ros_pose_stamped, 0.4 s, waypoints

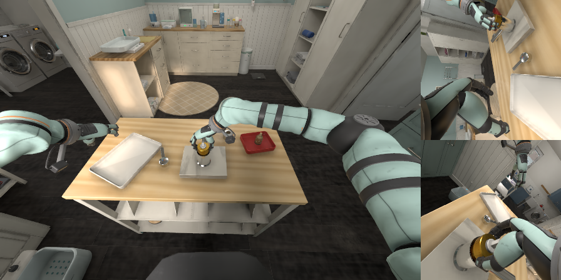R 510 22 925, 0 -1 -100, 12 99 -1, 42, tips 12 12 104, 19 66 105, 4 67 105. L 491 360 1003, 43 38 -82, -66 75 1, 59, tips 13 -4 104, 18 -75 106, 3 -75 105. Camera 152 0 1354, 68 -1 -73, -1 -100 0
right_pose: {position: {x: 0.5097, y: 0.0217, z: 0.9251}, orientation: {x: 0.062, y: 0.998, z: -0.007, w: 0.002}}
right_gripper: {position: 0.0416}
right_thumb: {thumb_x: 0.0124, thumb_y: 0.0124, thumb_z: 0.1043}
right_index: {index_x: 0.0187, index_y: 0.0663, index_z: 0.1050}
right_middle: {middle_x: 0.0040, middle_y: 0.0669, middle_z: 0.1053}
left_pose: {position: {x: 0.4905, y: 0.3604, z: 1.0033}, orientation: {x: -0.335, y: 0.893, z: 0.108, w: 0.279}}
left_gripper: {position: 0.0591}
left_thumb: {thumb_x: 0.0126, thumb_y: -0.0036, thumb_z: 0.1044}
left_index: {index_x: 0.0179, index_y: -0.0753, index_z: 0.1056}
left_middle: {middle_x: 0.0031, middle_y: -0.0752, middle_z: 0.1051}

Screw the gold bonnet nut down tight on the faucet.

right_pose: {position: {x: 0.5099, y: 0.0213, z: 0.9254}, orientation: {x: 0.453, y: 0.891, z: -0.003, w: -0.001}}
right_gripper: {position: 0.0267}
right_thumb: {thumb_x: 0.0133, thumb_y: 0.0248, thumb_z: 0.1025}
right_index: {index_x: 0.0178, index_y: 0.0585, index_z: 0.1041}
right_middle: {middle_x: 0.0041, middle_y: 0.0608, middle_z: 0.1043}
left_pose: {position: {x: 0.4909, y: 0.3602, z: 1.0030}, orientation: {x: -0.332, y: 0.894, z: 0.107, w: 0.280}}
left_gripper: {position: 0.0595}
left_thumb: {thumb_x: 0.0127, thumb_y: -0.0041, thumb_z: 0.1044}
left_index: {index_x: 0.0179, index_y: -0.0755, index_z: 0.1056}
left_middle: {middle_x: 0.0032, middle_y: -0.0745, middle_z: 0.1051}
